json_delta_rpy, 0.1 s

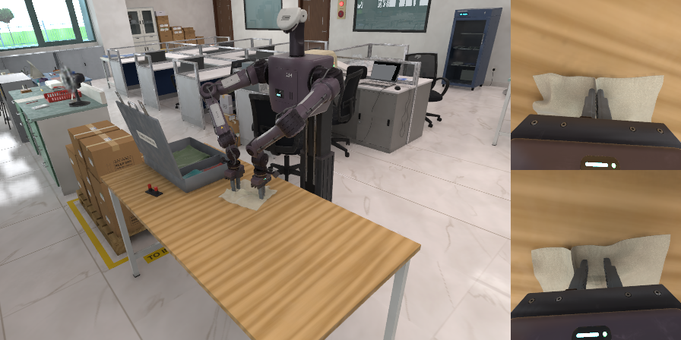R 368 -146 814, 0 0 -100, -97 -23 0, 27. L 324 15 814, -1 0 -100, 97 24 -1, 2. Base. Camera 1232 1123 1674, -56 -70 -44, -77 64 -5

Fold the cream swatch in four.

{"right": {"grip": 0.31}, "left": {"grip": 0.01}}
